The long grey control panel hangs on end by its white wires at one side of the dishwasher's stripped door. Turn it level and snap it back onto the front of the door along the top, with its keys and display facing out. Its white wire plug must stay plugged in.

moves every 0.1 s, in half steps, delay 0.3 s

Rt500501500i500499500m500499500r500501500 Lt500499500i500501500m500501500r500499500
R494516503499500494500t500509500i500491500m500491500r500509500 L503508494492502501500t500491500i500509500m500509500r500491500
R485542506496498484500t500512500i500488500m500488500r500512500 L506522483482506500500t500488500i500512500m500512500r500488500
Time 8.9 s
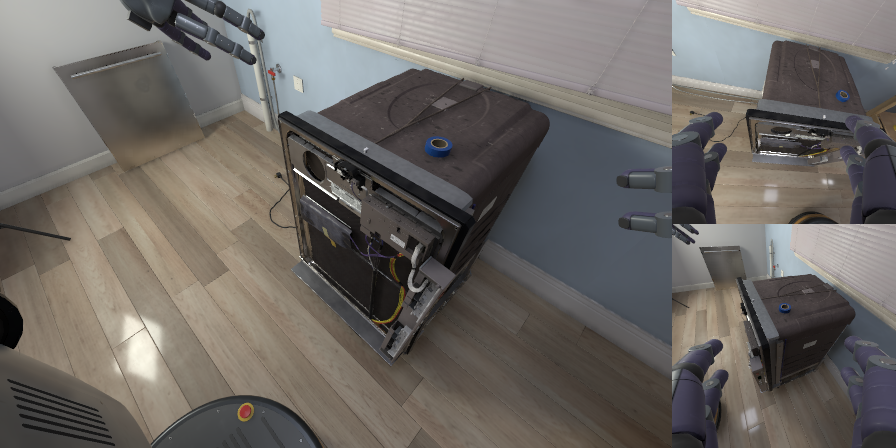C549 R597549311474558577593492537151t522413676i522587676m478587676r478413676e568580190 L450549411560567543571481432151t522588676i522412676m478412676r478588676e327546332

R473572511493496473500t500511500i500489500m500489500r500511500 L509538475470508499500t500489500i500511500m500511500r500489500
R465592514490496463500t500508499i500490499m500490499r500510499 L512548466460512499500t500492500i500511500m500511500r500489500
R459602515487494459500t500505500i500489500m500489500r500511500 L516554462454514499500t500495500i500511500m500511500r500489500
R457602515487492459500t500505500i500489500m500489500r500511500 L516558462452514501500t500495500i500511500m500511500r500489500
R455602513487488459500t500506500i500489500m500489500r500511500 L514556462452512501500t500494500i500511500m500511500r500489500
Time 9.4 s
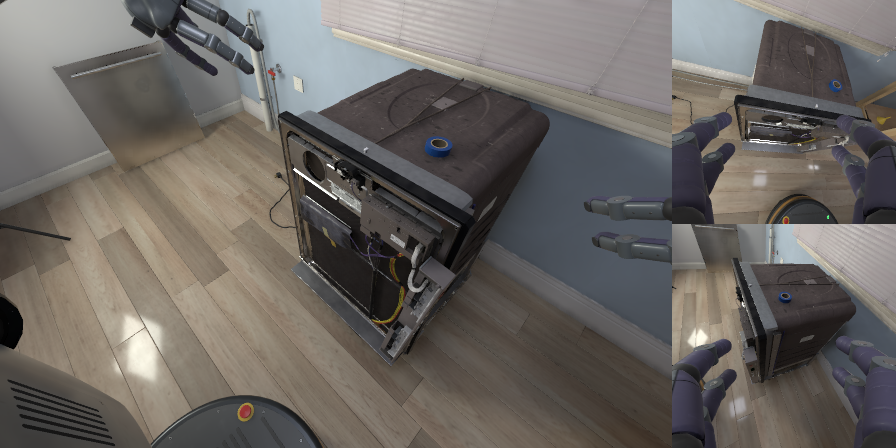C549 R593561312482564575590479539131t522425676i522575676m478575676r478425676e566583186 L451555406562573528567469433131t522575676i522425676m478425676r478575676e328547333

R453598509487486459500t500508500i500496500m500496500r500504500 L512554462452512501500t500493500i500504500m500504500r500496500
R450592506488484461500t500508500i500496500m500496500r500504500 L510552463454510499500t500492500i500504500m500504500r500496500
R450588506488484461500i500499500m500499500r500501500 L508552463454510499500t500492500i500503500m500503500r500497500
R450586506488482461500t500508501i500481500m500481500r500519500 L506550463452508501500t500492501i500518500m500518500r500482500
R450584504488480461500t500501500i500498500m500498500r500502500 L504548465452508503500t500500499i500502500m500502500r500498500
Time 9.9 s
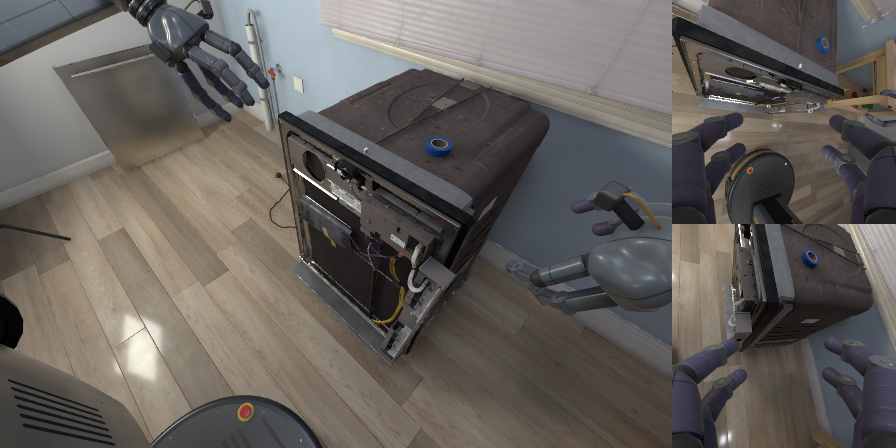C549 R583586315501575567574455550108t522434676i522561676m478561676r478439676e562588178 L455569396563577490561444444109t522567676i522439676m478439676r478561676e333549340

R448582502488480463500t500505500i500491500m500491500r500509500 L502548466452508501500t500498500i500506500m500506500r500494500
R446578502488480463500t500500499i500508500m500508500r500492500 L500548464452506501500t500500499i500493500m500493500r500507500
R446576502488478463500 L500546464452506501500t500499500
R446572502488476463500 L498546468452506501500
R444570502488476463500t500499500 L497546470452504501500
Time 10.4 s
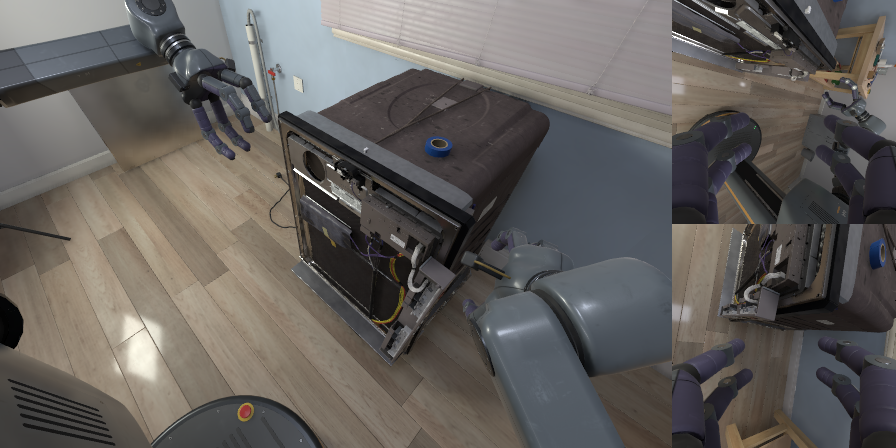C549 R568612316520578559540439568091t522442676i522552676m478552676r478448676e560592174 L456584383559563449558423473093t522559676i522447676m478447676r478554676e337552346

R444568500488478465500 L497546470452504503500
R441566499488476465500e489526513 L495544470452504503500
R443566498488476465500e490526515 L493544471452502501500
R441562499488476465500e488530517 L491544473452500501500
R439560499488476465500 L491544473452500501500
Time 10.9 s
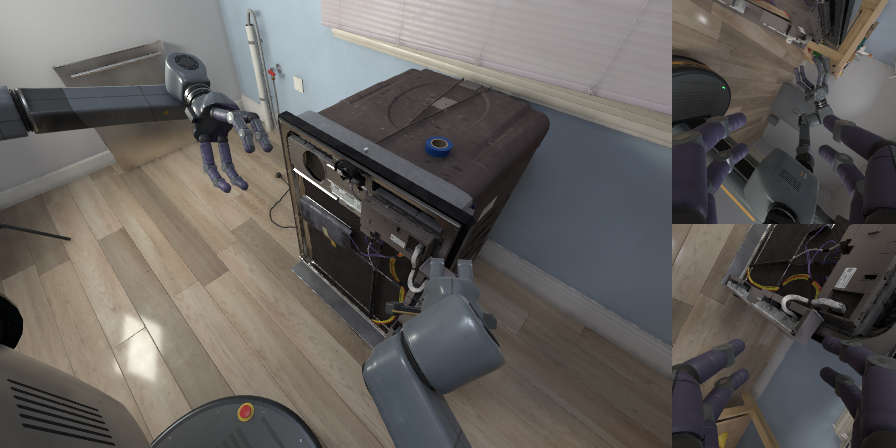C549 R553631317534576556502440580098t522442676i522558676m478558676r478442676e556600176 L455595374556534424559420507097t522558676i522442676m478442676r478558676e341557350

R442558501488476463500 L489544473452500501500
R446558502488476463500 L487546473452500499500
R461554508488476465500 L485546474452500499500
R482552518488476465500 L485548474452498499500
R506550532486476465500 L483548476452496499500
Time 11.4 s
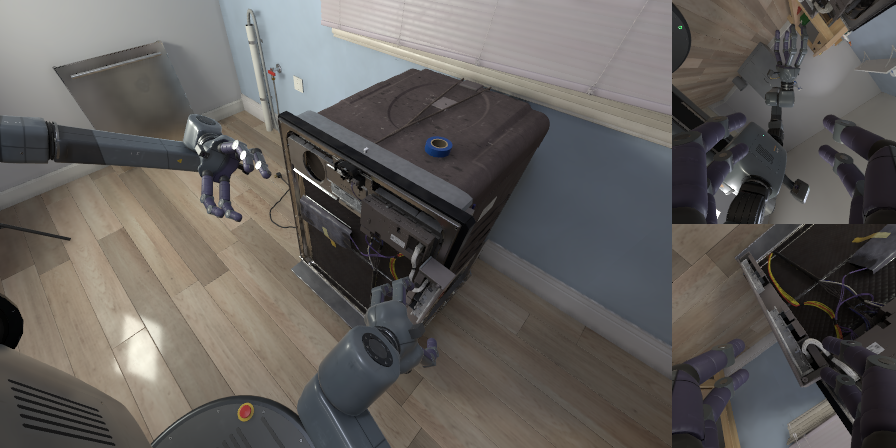C549 R538648317546569556464456582098t522441676i522558676m478559676r478442676e553608182 L452606366555497417560432542097t522558676i522442676m478442676r478558676e345563353

R529548541486476465500 L481548478452496499500
R537542542488480469500e508496531 L484544480458496499500
R534534534491484475500e509494527 L486536483466496500500
R523520522494488485500 L491522489478498498500
R509508509497494494500
